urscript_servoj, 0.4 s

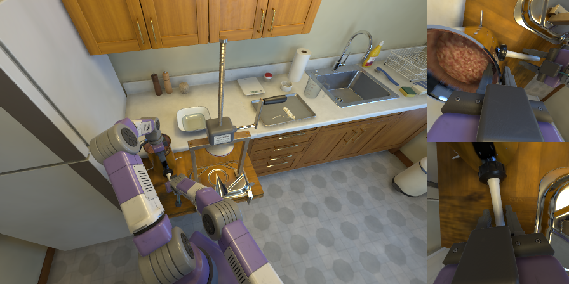R joints -57 104 9 45 -29 19 25, 295 461 40, 14 51 -85, 83 -53 -17, 36. L joints 59 40 16 82 -30 52 -62, 354 555 160, -4 -5 -100, -53 -84 7, 24. Torso joints 398. Camera 34 40 966, 53 33 -78, 53 -85 0
servoj([-1.0021, 1.8190, 0.1555, 0.7914, -0.5136, 0.3304, 0.4341]) # right
rq_move(158) # right
servoj([1.0287, 0.6935, 0.2756, 1.4267, -0.5182, 0.9056, -1.0903]) # left
rq_move(189) # left
set_torso([0.398])

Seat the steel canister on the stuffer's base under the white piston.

servoj([-0.9983, 1.8587, 0.1718, 0.7278, -0.5127, 0.3524, 0.4122]) # right
servoj([1.0288, 0.7083, 0.2694, 1.4279, -0.5240, 0.8883, -1.0876]) # left
